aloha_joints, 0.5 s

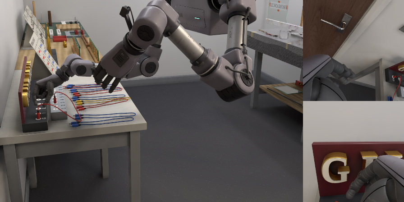R joints 13 3 86 -1 -48 48, 622 -282 98, 38 39 -84, 79 -60 8, 9, tips 15 29 124, 22 63 125, 5 44 72, -11 40 64, -27 38 58. L joints 29 38 112 84 -100 69, 498 250 369, -33 -83 -46, -84 3 55, 96, tips 15 12 123, 26 -105 124, 5 -106 125, -16 -106 122, -40 -102 103. Torso joints 586. Base. Camera 895 1269 648, -43 -84 -34, -89 45 0
[0.512, 0.659, 1.947, 1.467, -1.751, 1.201, 1.00, 0.015, 0.012, 0.123, 0.026, -0.105, 0.124, 0.005, -0.106, 0.125, -0.016, -0.106, 0.122, -0.040, -0.102, 0.103, 0.234, 0.053, 1.501, -0.009, -0.840, 0.840, 0.09, 0.015, 0.029, 0.124, 0.022, 0.063, 0.125, 0.005, 0.044, 0.072, -0.011, 0.040, 0.064, -0.027, 0.038, 0.058, 0.586, 0.000, 0.000, 0.000]

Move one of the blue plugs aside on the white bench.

[0.511, 0.658, 1.947, 1.466, -1.751, 1.201, 1.00, 0.015, 0.012, 0.123, 0.026, -0.105, 0.124, 0.005, -0.106, 0.125, -0.016, -0.106, 0.122, -0.040, -0.102, 0.103, 0.122, 0.215, 1.642, 0.251, -0.707, 0.219, 0.10, 0.015, 0.028, 0.124, 0.022, 0.064, 0.125, 0.005, 0.044, 0.073, -0.011, 0.040, 0.066, -0.027, 0.038, 0.059, 0.586, 0.000, 0.000, 0.000]
